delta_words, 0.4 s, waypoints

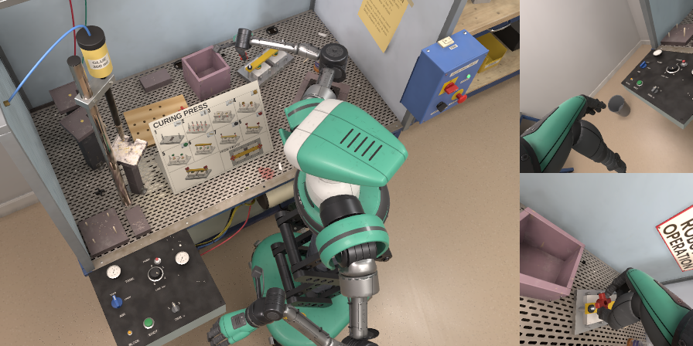R -8 1594 1506, 20 98 4, -24 1 97, 6, tips 15 32 124, 16 61 125, 7 45 63, -10 43 56, -22 42 51. L -22 1503 402, 0 100 0, 97 0 25, 96, tips 15 12 123, 21 -106 124, 4 -106 125, -13 -107 122, -28 -104 102. Base. Camera 1758, 3 86 52, 100 -4 0

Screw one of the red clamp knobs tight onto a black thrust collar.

R right 25 down 37 away 13 cw 5 close 6t501515495i503486495m500500500r500500500l500500500 L right 0 B500500500
